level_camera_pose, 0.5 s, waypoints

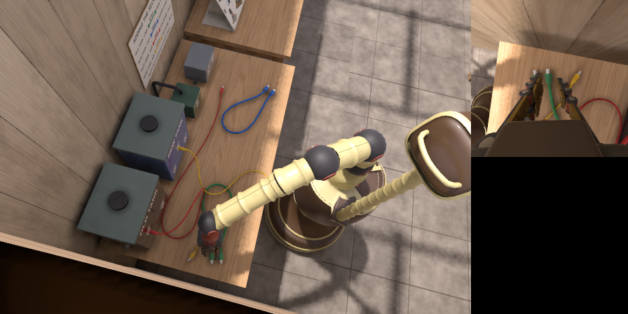R -29 1348 103, 0 96 -27, -100 0 2, 29. Base. Camera 1454, 5 93 36, 100 -5 0
R493837276500596473400500502029 B500500500

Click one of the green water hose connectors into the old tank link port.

R494838275501597474400501498029
